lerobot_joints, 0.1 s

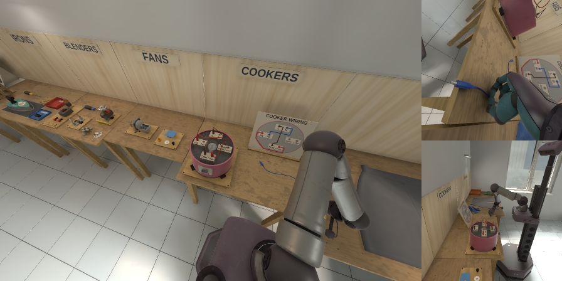R joints 1 71 -49 110 -80 -85 -15, 428 -154 3, 37 -7 -93, 19 98 0, 0, tips 18 40 107, 20 52 108, 6 45 63, -10 42 57, -22 41 51. Torso joints 695. Base. Camera 10 187 795, 55 28 -78, 45 -89 0
{"j1.pos": 1.1, "j2.pos": 71.0, "j3.pos": -48.8, "j4.pos": 110.3, "j5.pos": -79.7, "j6.pos": -85.2, "j7.pos": -15.2, "grip.pos": 0, "thumb_x.pos": 17.8, "thumb_y.pos": 39.6, "thumb_z.pos": 107.0, "index_x.pos": 20.3, "index_y.pos": 51.7, "index_z.pos": 107.9, "middle_x.pos": 6.2, "middle_y.pos": 44.8, "middle_z.pos": 63.4, "ring_x.pos": -10.2, "ring_y.pos": 42.3, "ring_z.pos": 56.6, "little_x.pos": -21.5, "little_y.pos": 41.2, "little_z.pos": 51.2, "t1.pos": 695.2, "forward.pos": 0.0, "left.pos": 0.0, "turn_left.pos": 0.0}

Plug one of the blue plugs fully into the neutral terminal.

{"j1.pos": -0.4, "j2.pos": 70.7, "j3.pos": -48.0, "j4.pos": 108.0, "j5.pos": -78.8, "j6.pos": -83.5, "j7.pos": -12.0, "grip.pos": 0, "thumb_x.pos": 18.1, "thumb_y.pos": 45.4, "thumb_z.pos": 103.7, "index_x.pos": 20.5, "index_y.pos": 46.3, "index_z.pos": 104.9, "middle_x.pos": 6.2, "middle_y.pos": 44.8, "middle_z.pos": 63.3, "ring_x.pos": -10.4, "ring_y.pos": 42.6, "ring_z.pos": 56.6, "little_x.pos": -20.9, "little_y.pos": 40.7, "little_z.pos": 51.8, "t1.pos": 695.2, "forward.pos": 0.0, "left.pos": -0.1, "turn_left.pos": 0.0}
